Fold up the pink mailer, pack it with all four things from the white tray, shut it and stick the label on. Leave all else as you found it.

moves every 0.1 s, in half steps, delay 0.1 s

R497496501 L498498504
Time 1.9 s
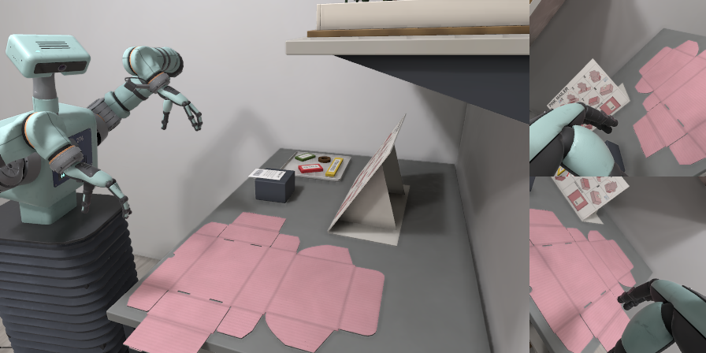C523 R408591429500600500598500482081t513490603i518589604m503590605e327564389 L435567506500600500402500518081t513510603i518411604m503410605e413532585

R495490502e490474506 L496490503e494488499
R494476504e473422518 L494474504e479462501
R492458503499500497500e477420516 L491456505499500497500e471442501
R490444502e495456502 L493446505e469436500
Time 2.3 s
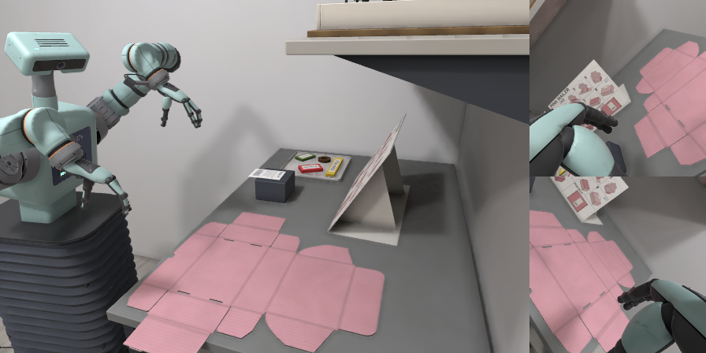C523 R408588429500600500598500482081t513490603i518589604m503590605e324555391 L435564506500600500402500518081t513510603i518411604m503410605e411528585

R493450501e508482493 L496450503e477444498
R498458499e513486491 L500458500e484452497
R503460499e512480494 L504460500e486452498
R504458502e510472498 L504460502e483452498
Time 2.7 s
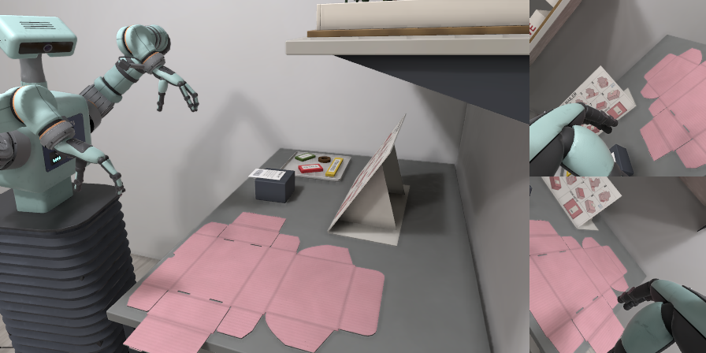C523 R407577429501600500598499482081t513490603i518589604m503590605e324547390 L434553506501600500402501518081t513510603i518411604m503410605e405515585

R500462504e507472499 L500464504e486456498
R498470504e504472500 L500472504499500502500e492462498
R499486502499500502500e504478500 Le497476496
hold
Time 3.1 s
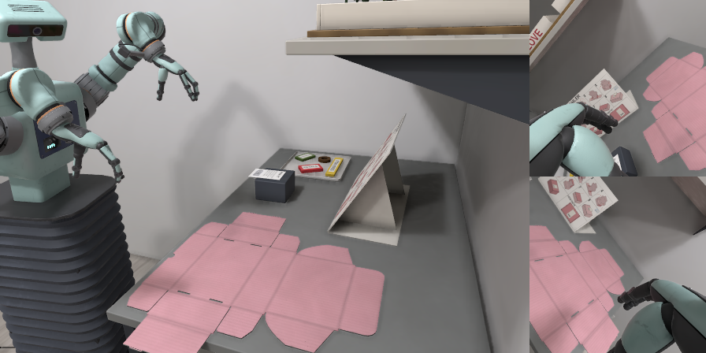C523 R408570429501600500598499482081t513490603i518589604m503590605e325540390 L435546506500600500402500518081t513510603i518411604m503410605e401504585

hold
hold
hold
hold
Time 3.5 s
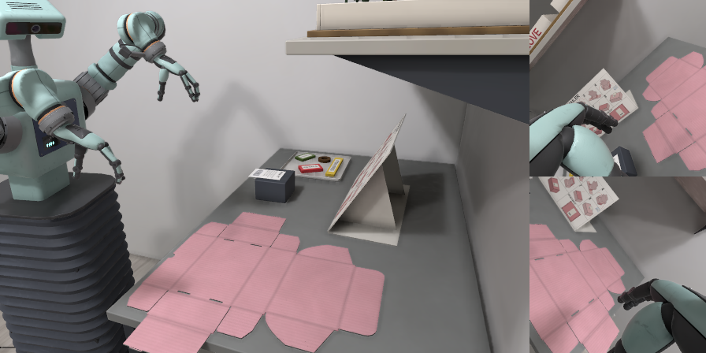C523 R408571428500600500598500482081t513490603i518589604m503590605e325539390 L436547506500600500402500518081t513510603i518411604m503410605e401503585

hold
B500499500
B501498501
B501496501
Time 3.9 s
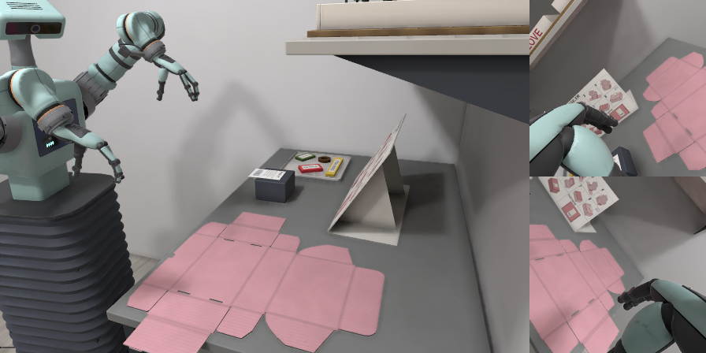C523 R408571429500600500598500482081t513490603i518589604m503590605e325539390 L435547506500600500402500518081t513510603i518411604m503410605e401503585

B501495501
B501495502
B502494502
L497496505 B502493502
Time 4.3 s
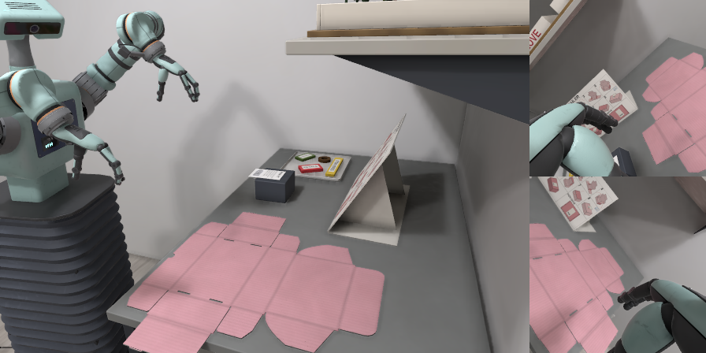C523 R409571426500600500598500483081t513490603i518589604m503590605e326539388 L436547504500600500402500517081t513510603i518411604m503410605e401503583

B502493503
B502492503
B502491503
B502491503
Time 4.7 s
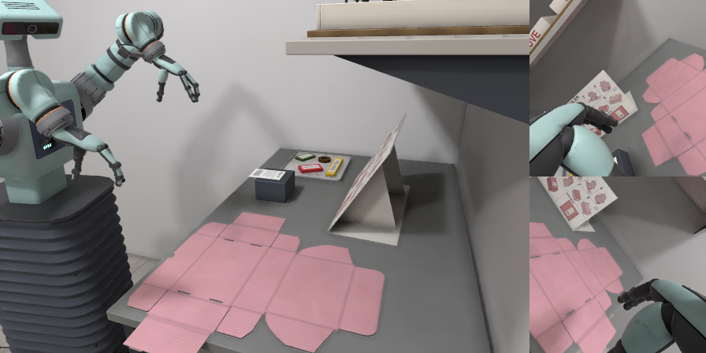C523 R410571424500600500599500483081t513490603i518589604m503590605e327539385 L436547502500600500401500517081t513510603i518411604m503410605e401503580

B503490503
B503490503
B503490504
B503490504
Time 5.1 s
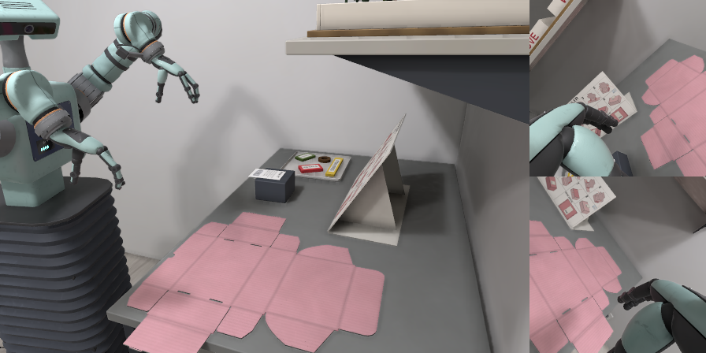C523 R411571420500600500599500484081t513490603i518589604m503590605e329539381 L437547498500600500401500516081t513510603i518411604m503410605e401503577

B503490503
B502490503
B502490503
B503491503
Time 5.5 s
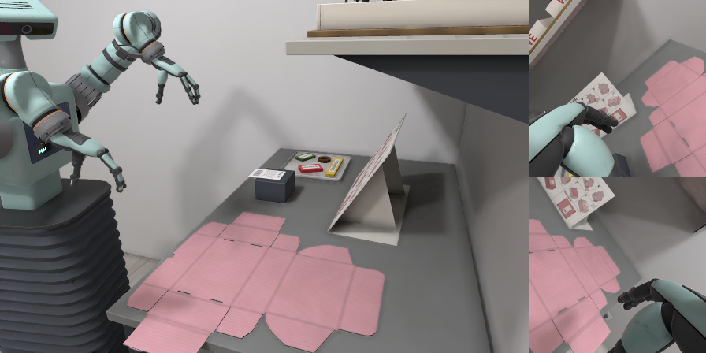C523 R413571417500600500599500485081t513490603i518589604m503590605e331539376 L438547495500600500401500514081t513510603i518411604m503410605e401503573

B503491503
B502491503
B502492503
B502493503
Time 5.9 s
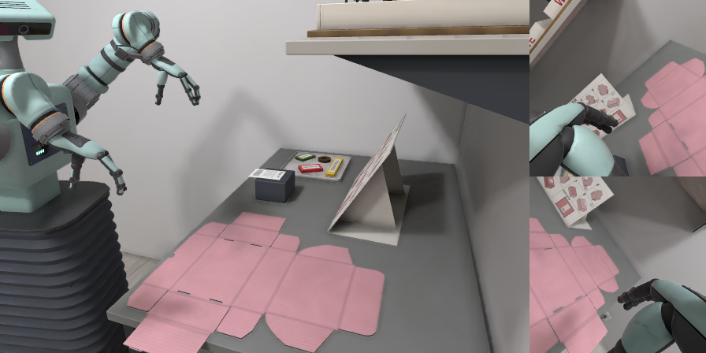C523 R414571413500600500599500486081t513490603i518589604m503590605e332539372 L438547492500600500401500514081t513510603i518411604m503410605e401503570

B501494502
B501495502
B501495502
B501496501
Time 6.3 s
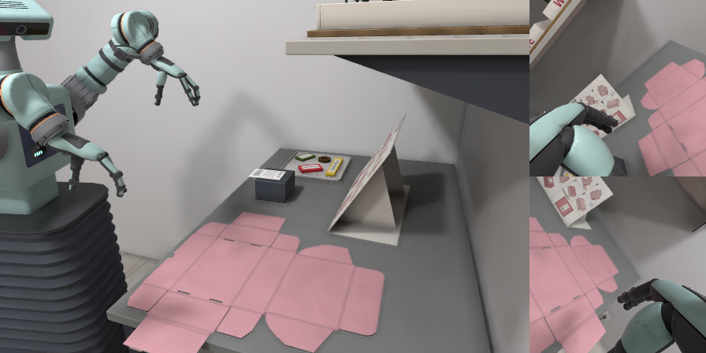C523 R415571411500600500599500487081t513490603i518589604m503590605e334539369 L438547490500600500401500513081t513510603i518411604m503410605e400503568

B501497501
hold
hold
hold
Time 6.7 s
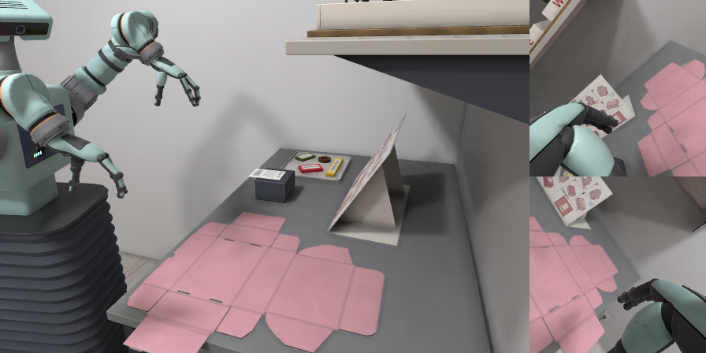C523 R416571410500600500599500487081t513490603i518589604m503590605e334539368 L439547489500600500401500513081t513510603i518411604m503410605e400503566

hold
hold
hold
hold
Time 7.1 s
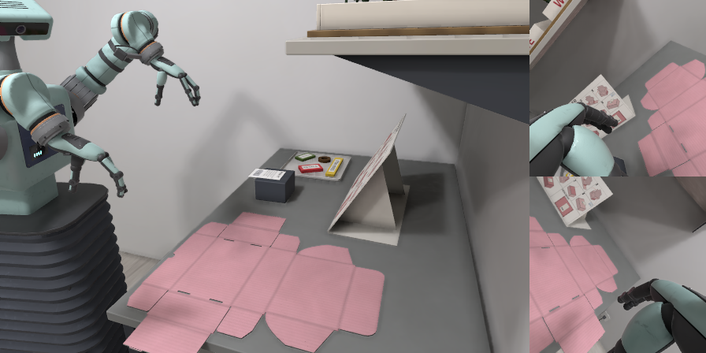C523 R415571411500600500599500487081t513490603i518589604m503590605e334539368 L439547489500600500401500513081t513510603i518411604m503410605e400503566

hold
hold
hold
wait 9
L496498498502504501500
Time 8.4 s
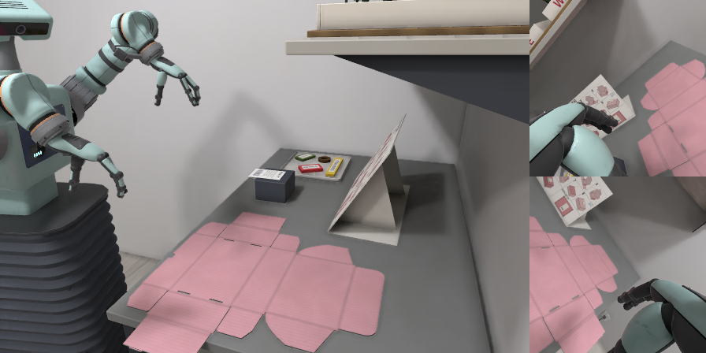C523 R415571411500600500599500487081t513490603i518589604m503590605e334539368 L439547489500600500401500513081t513510603i518411604m503410605e400503566

L496500485504512502500
L494506466509526504500
L490512446514542507500
L486516431515556510500
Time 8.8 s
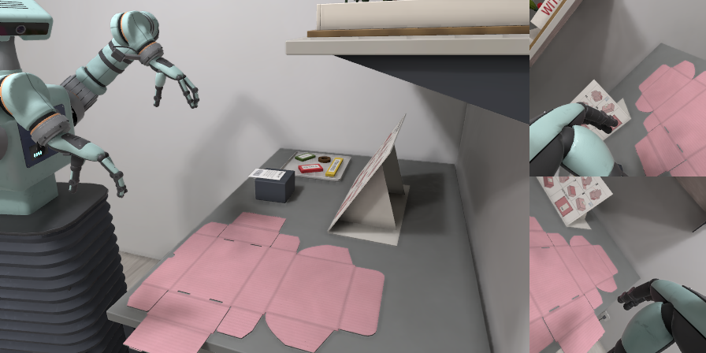C523 R415571411500600500599500487081t513490603i518589604m503590605e334539368 L438548485498600504403497523081t513510603i518411604m503410605e402505563

L484522419515566510500
L477528409513576511500
L473534405507584512500
L470540406501588512500
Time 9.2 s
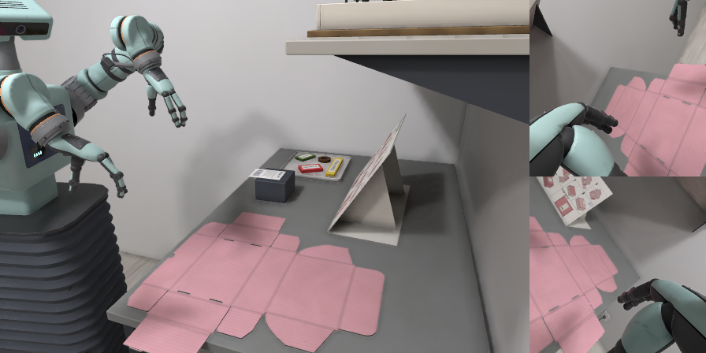C523 R415571410500600500599500487081t513490603i518589604m503590605e334539368 L435553467496598518426485565081t513510603i518411604m503410605e408515548

L468546409496588509500
L467550416489584508500
L468550423485576508500
L469550432481566507500
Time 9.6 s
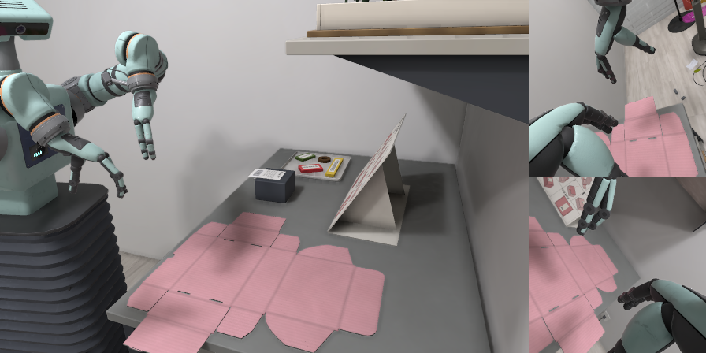C523 R415571411500600500599500487081t513490603i518589604m503590605e334539368 L429563447500598518482482597081t513510603i518411604m503410605e411532531

L471546444480554506500
L475540459480542504500
L480530473484530501500
L487516485490518502500
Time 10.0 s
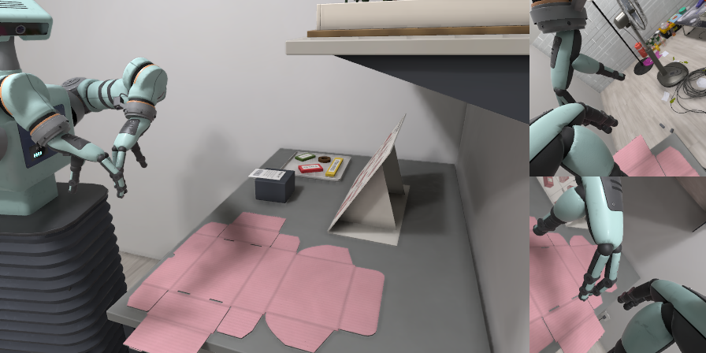C523 R415571410500600500599500487081t513490603i518589604m503590605e334539368 L424574433500600505525496597081t513510603i518411604m503410605e408546520

L493504497496508500500
hold
L496496503
hold
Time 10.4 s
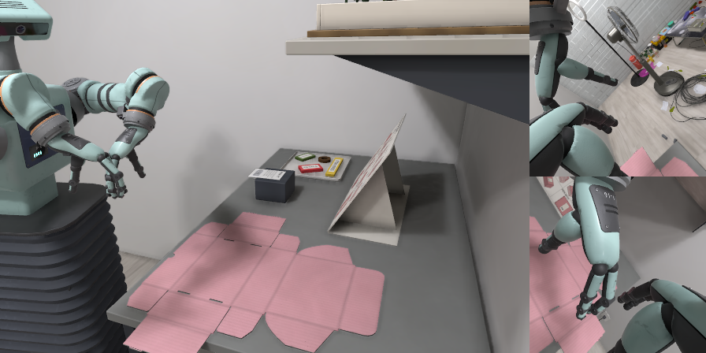C523 R415571411500600500599500487081t513490603i518589604m503590605e334539368 L422576430500600500533500594081t513510603i518411604m503410605e407549518

hold
hold
hold
L497494507
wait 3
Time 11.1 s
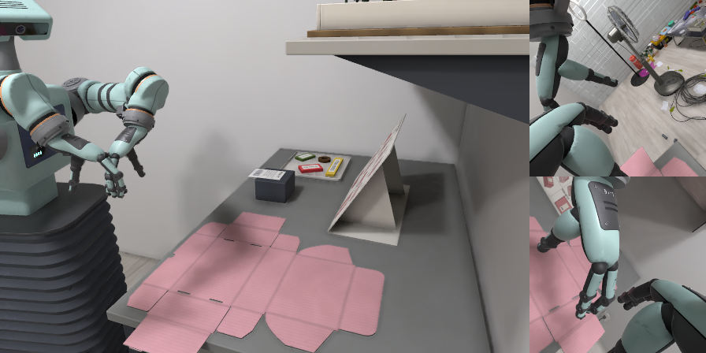C523 R415571411500600500599500487081t513490603i518589604m503590605e334539368 L422576431500600500533500594081t513510603i518411604m503410605e408549519

L496496503
B501500499
B504499497
B507499495
B508499494
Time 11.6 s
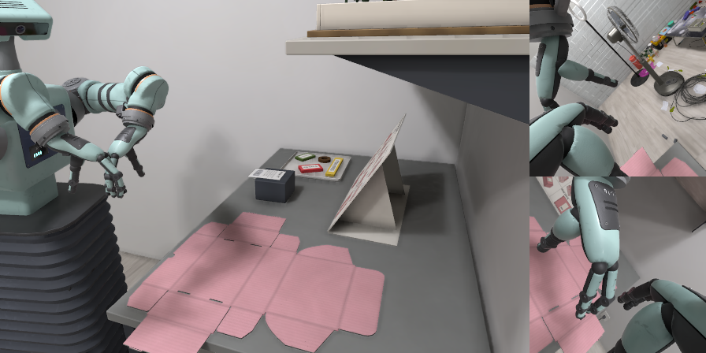C523 R415571410500600500599500487081t513490603i518589604m503590605e335539368 L422576430500600500533500594081t513510603i518411604m503410605e408549518

B508499493
B507499494
B505499496
hold
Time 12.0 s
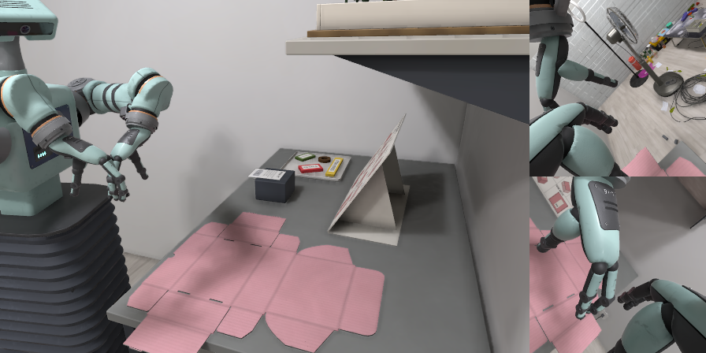C523 R418571407500600500599500485081t513490603i518589604m503590605e335539367 L425576427500600500535500594081t513510603i518411604m503410605e412549515

hold
hold
hold
hold
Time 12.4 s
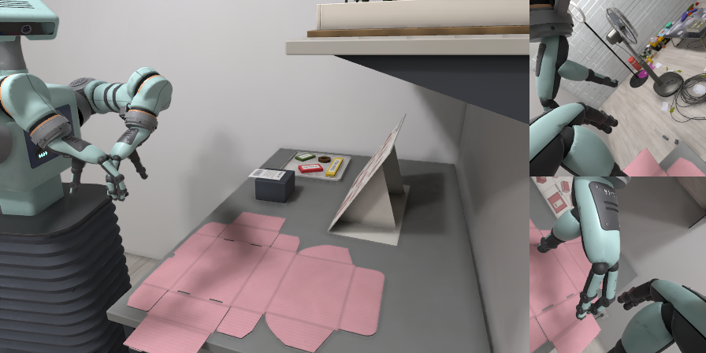C523 R417571407500600500599500485081t513490603i518589604m503590605e335539367 L424576427500600500535500594081t513510603i518411604m503410605e412548515

hold
hold
hold
hold
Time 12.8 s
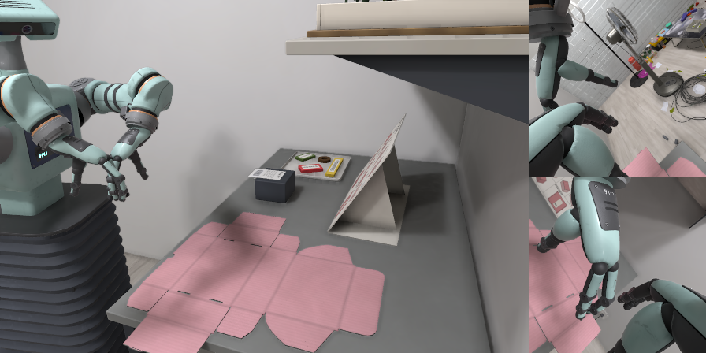C523 R418571407500600500599500485081t513490603i518589604m503590605e335539366 L424576427500600500535500594081t513510603i518411604m503410605e412549515

hold
hold
hold
hold
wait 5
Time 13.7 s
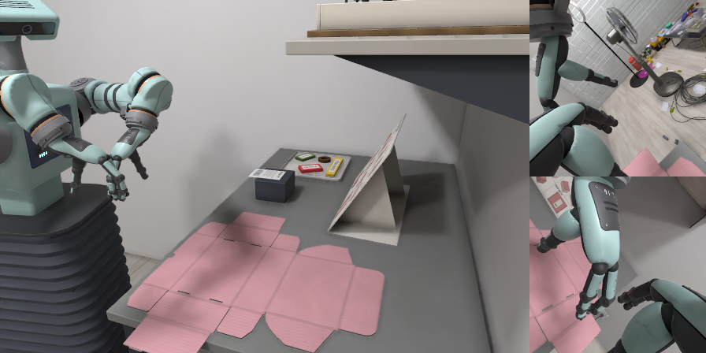C523 R418571407500600500599500485081t513490603i518589604m503590605e335539366 L424576427500600500535500594081t513510603i518411604m503410605e412549515

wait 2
L492502521513498504500
L485506540527498509500
L484506548531498508500
L484508548533496509500
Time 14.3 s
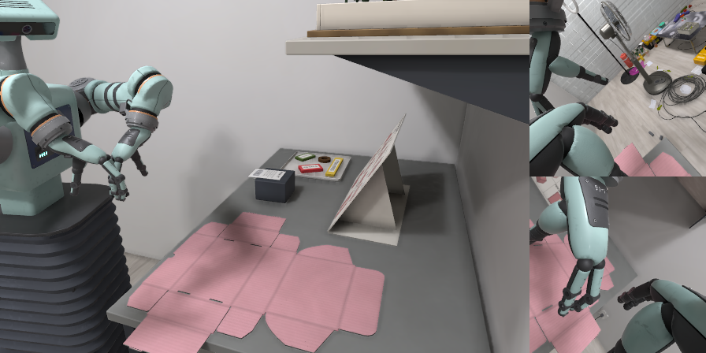C523 R418571407500600500599500485081t513490603i518589604m503590605e335539366 L423577433496599513534490593081t513510603i518411604m503410605e413547515

L484508548532496511500
L486506542529498509500
L490504526520498505500
hold
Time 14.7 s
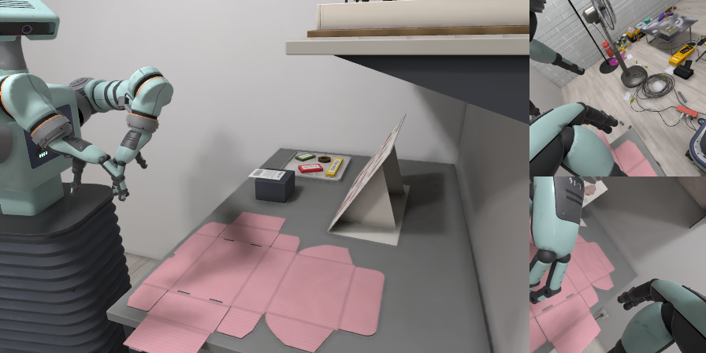C523 R418571407500600500599500485081t513490603i518589604m503590605e335539366 L420579443489594534534472590081t513510603i518411604m503410605e413545516

hold
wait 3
L496498500
hold
hold
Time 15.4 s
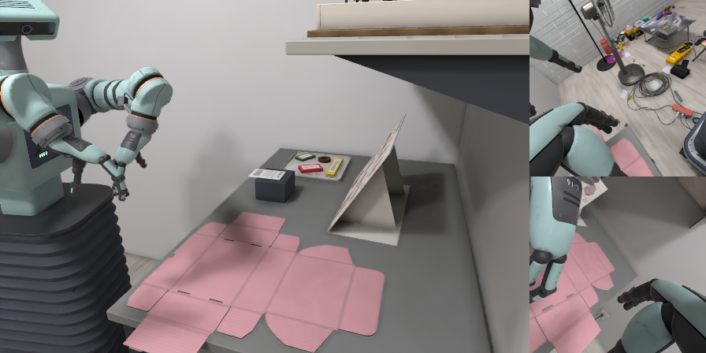C523 R418571407500600500599500485081t513490603i518589604m503590605e335539366 L419579443488593535533470589081t513510603i518411604m503410605e413545516

L497498501
hold
B501501499
B507505496
B516511490
B520513487
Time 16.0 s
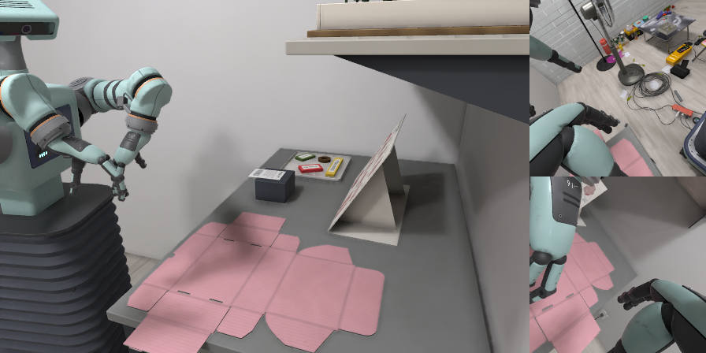C523 R417571407500600500599500484081t513490603i518589604m503590605e336539367 L419579443489593535534470589081t513510603i518411604m503410605e414545516

B514510490
L504498506499500502500 B509503492
B515495486
B527488477
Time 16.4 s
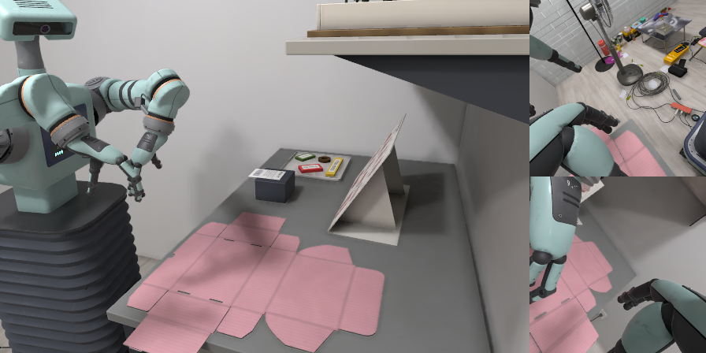C523 R425571408499600499598501481081t513490603i518589604m503590605e339539369 L428580444488593535537471588081t513510603i518411604m503410605e422545516

B534485471
B531486474
B520492484
hold
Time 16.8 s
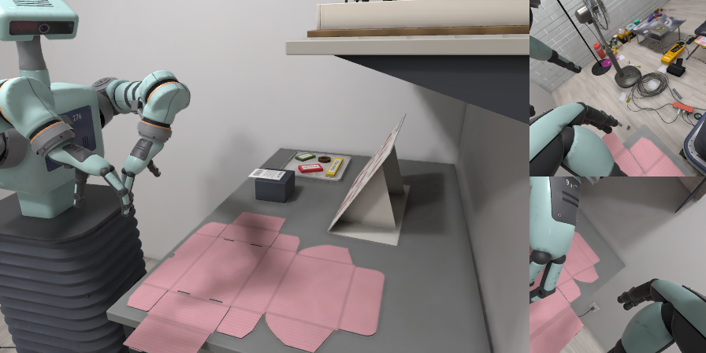C523 R426572391500600500597500474081t513490603i518589604m503590605e341539361 L432580427492593537543470585081t513510603i518411604m503410605e433545500

hold
hold
hold
hold
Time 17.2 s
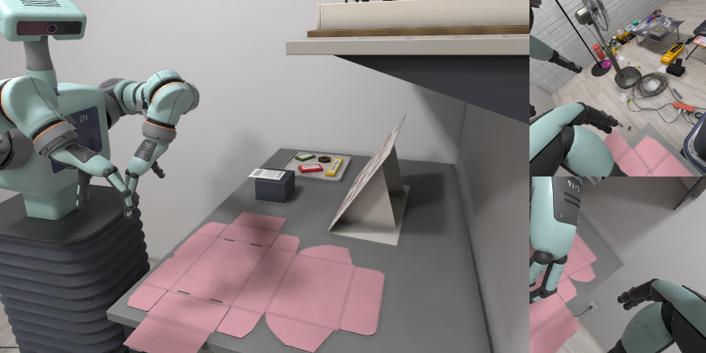C523 R426570392500600499596499473081t513490603i518589604m503590605e340538360 L432578427493593536544471585081t513510603i518411604m503410605e436545500

hold
hold
hold
hold
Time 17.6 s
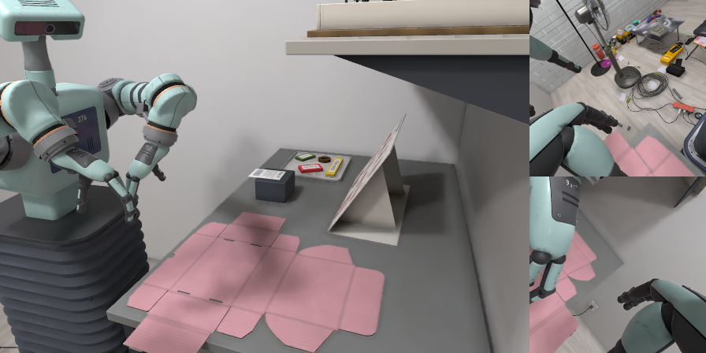C523 R428572389499600500596501473081t513490603i518589604m503590605e341539360 L434580425492593537544470585081t513510603i518411604m503410605e435545499

hold
R499500502
R510518503497496501500
R519546511495490502500e531544491
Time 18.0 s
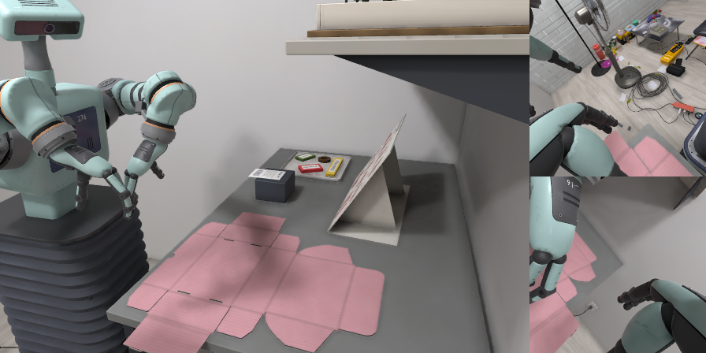C523 R427571391500600500596500473081t513490603i518589604m503590605e341539360 L433579426492593536544471585081t513510603i518411604m503410605e435545499

R525572523491484500500e539572488
R527592537490478497500e545604490
R524606552492478494500e544630501
R520610561494480488500e531648515
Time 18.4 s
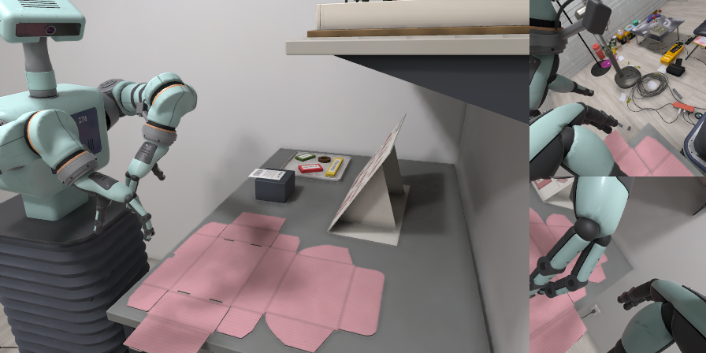C523 R432587395500600494599499485081t513490603i518589604m503590605e349554358 L433580426492593536544470585081t513510603i518411604m503410605e435546499

R511602565498486481500e513660533
R502590565501494480500e496662549
R496568558503502479500e483646563
R494548550505506480500e476622568
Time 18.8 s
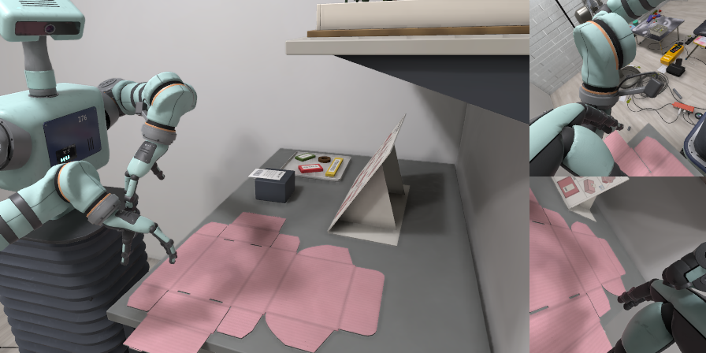C523 R436610408512599493599488495081t513490603i518589604m503590605e353588365 L433579426492593536544471585081t513510603i518411604m503410605e435545499

R496528540507506486500e479592561
R498512528505504489500e487558545
R498504517503502495500e492530525
hold
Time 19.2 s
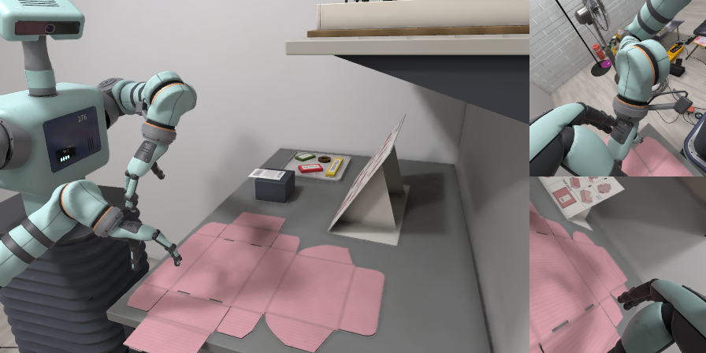C523 R435617417523597497597477490081t513490603i518589604m503590605e348608378 L433579426492593536544471585081t513510603i518411604m503410605e435545499

hold
hold
hold
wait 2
R498494504
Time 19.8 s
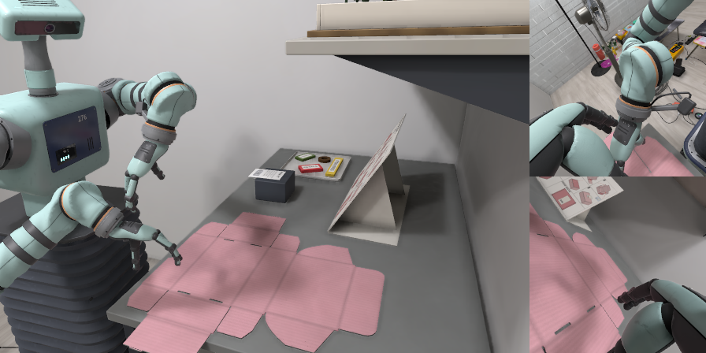C523 R435618417524597498597476490081t513490603i518589604m503590605e348610379 L433579426492593536544471585081t513510603i518411604m503410605e435545499

R498492504
hold
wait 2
Rm500498500
Ri498500500m500484499
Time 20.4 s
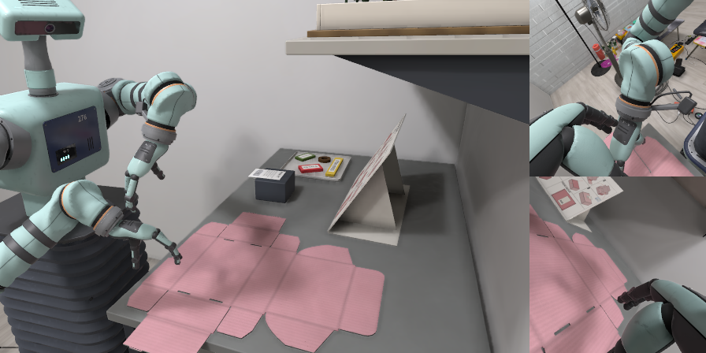C523 R435617417524597498597476490081t513490603i518589604m503590605e348609379 L433579426492593536544471585081t513510603i518411604m503410605e435545499

Ri496500500m500463488
Ri496500500m501454468
Ri497500500m502466463
hold
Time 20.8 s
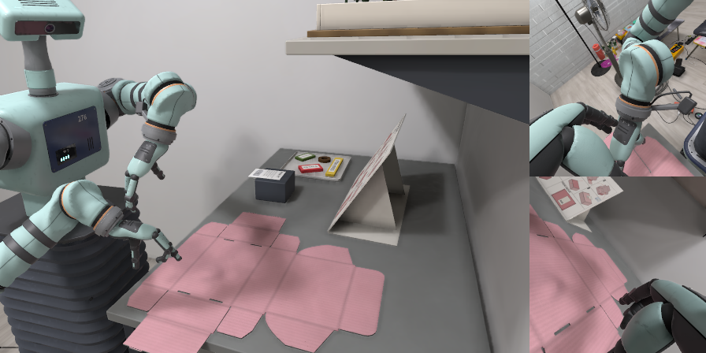C523 R435617417524597498597476490064t513490603i514589604m504544584e348609379 L433579426492593536544471585081t513510603i518411604m503410605e435545499

hold
Rm500499494
hold
R499502515t500506501i500495501m500500497 L515516516496498498500
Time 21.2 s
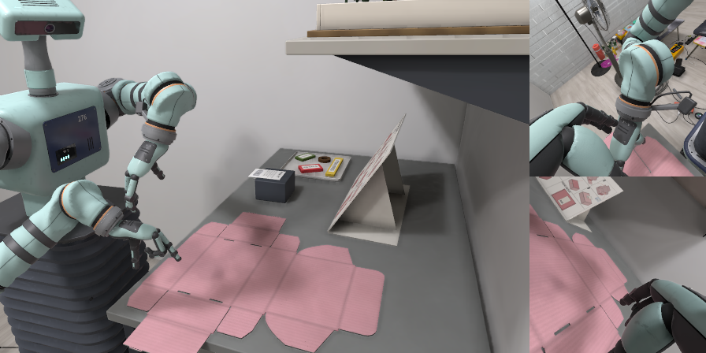C523 R435617417524597498597476490061t513489603i513589604m505537564e348609379 L433579426492593536544471585081t513510603i518411604m503410605e435545499

R499512535t500509500i500490498 L541546535488492497500
R501518549t500511495i500488493 L559566548485490495500
R501518554498500499500t500513488i500487486 L564570551485490495500
R496518554t500511487i500490489 L563570550485490495500
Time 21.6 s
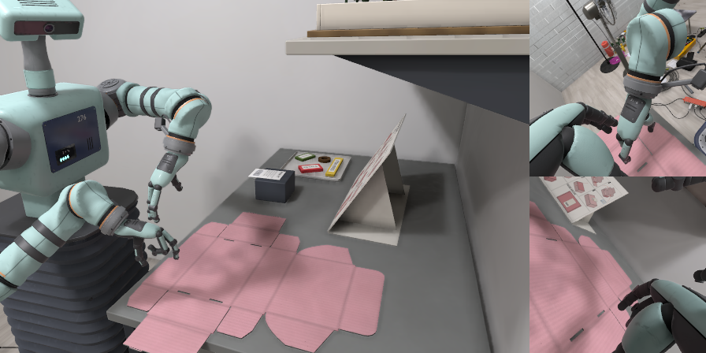C523 R435620425524597497597476490042t513501602i513575600m505537562e351613383 L443591433493596528538476589081t513510603i518411604m503410605e443553509

R491518551t500505493i500497494 L560570546483490494500
R488516552t500504496i500498499 L558570546483490494500
R487516554501500498500t500506499i501494499m500500499 L559568548485490495500
R487514554t500501499i500499500m501500500 L561568549485490495500
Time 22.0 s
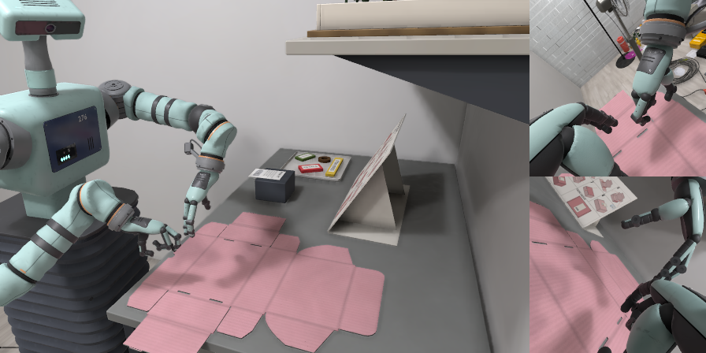C523 R433625436524597497596476490030t513510591i513568591m505537562e352620391 L456607443495599515530487594081t513510603i518411604m503410605e448567525

R486514553t500500499m500500501 L562570547485488495500
R478510551m500500501e501520534 L562570547485490495500
R470506548e497518534 L562570547486490493500
R475510534e491512522 L543564534489492495500
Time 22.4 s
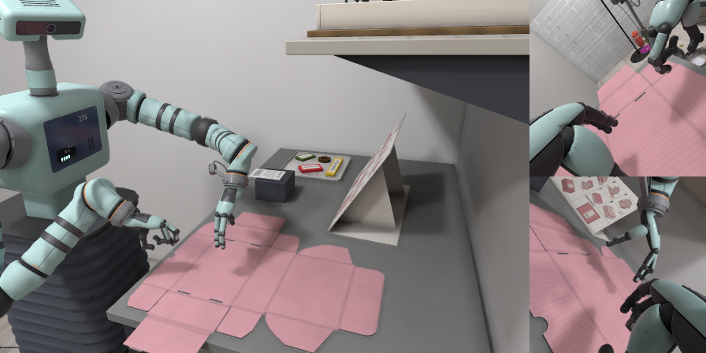C523 R429628447525597497596475490028t513511590i513567591m505537563e352625400 L471623453498600504522497597081t513510603i518411604m503410605e447580537

R487518514e491500500 L517554515495496497500
R495524502e493494488 L501550503
R499526497e493494488 L496548498
R498518499e495496491 L498538499
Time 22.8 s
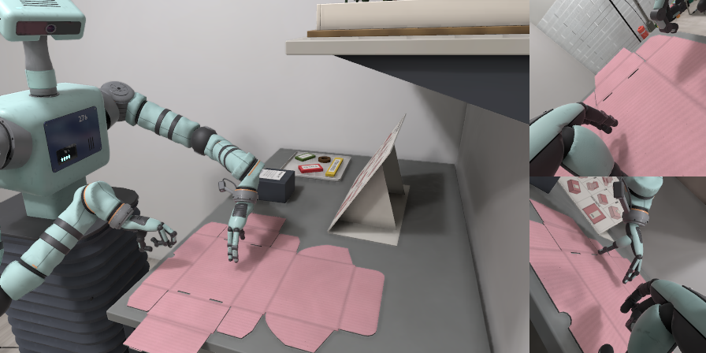C523 R427633450525597497596475490028t513511590i513568591m505537563e350626402 L475636456500600500519500598081t513510603i518411604m503410605e445588541

R497506501e500498496 L497524501
Re503498499 L496516503
L498516504
R500498500 L499518502
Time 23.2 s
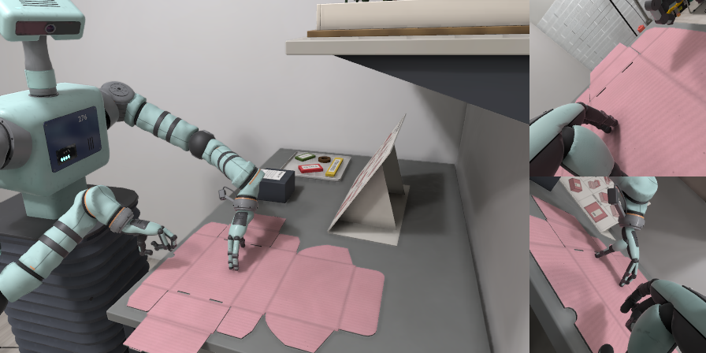C523 R427634450525597497596475490028t513511590i513568591m505537563e349626400 L475641456500600498519502598081t513510603i518411604m503409604e443591540

hold
hold
Lm500501502
Lm500501502
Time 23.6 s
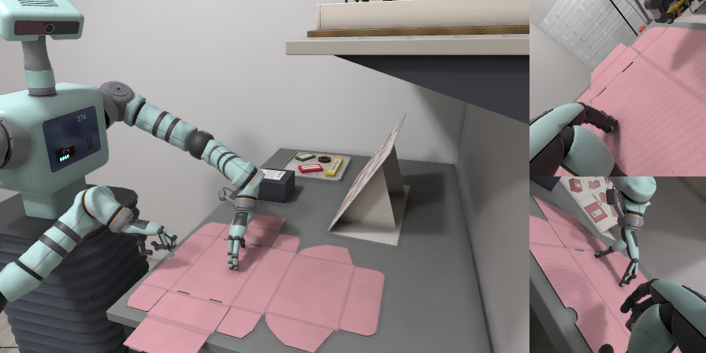C523 R427635450525597497596475490028t513511590i513568591m505537563e349625400 L475641456500600497519503598081t513511603i518411604m504410604e443592539

Lm500501503
R501498498
R504498497
Lm500502502
Lt500499500
R501498498
